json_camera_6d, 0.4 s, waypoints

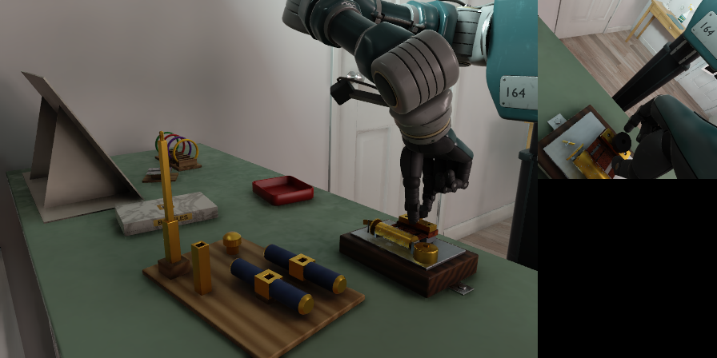R 218 42 611, 2 96 29, 64 -24 73, 23, tips 14 21 124, 15 73 125, 6 44 74, -10 40 66, -22 39 59. Base. Camera 1143, -2 -96 -29
{"arm": {"position": [0.218, 0.042, 0.611], "rotation": [-0.766, -0.177, 0.618, 0.643, -0.235, 0.729], "gripper": 0.023, "thumb": [0.014, 0.021, 0.124], "index": [0.015, 0.073, 0.125], "middle": [0.006, 0.044, 0.074], "ring": [-0.010, 0.040, 0.066], "little": [-0.022, 0.039, 0.059]}, "base": [0.000, 0.000, 0.000]}

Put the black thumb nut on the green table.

{"arm": {"position": [0.217, 0.041, 0.612], "rotation": [-0.101, -0.285, 0.953, 0.995, -0.049, 0.091], "gripper": 0.013, "thumb": [0.015, 0.027, 0.124], "index": [0.015, 0.066, 0.125], "middle": [0.006, 0.043, 0.074], "ring": [-0.010, 0.040, 0.066], "little": [-0.021, 0.040, 0.059]}, "base": [0.000, 0.000, 0.000]}
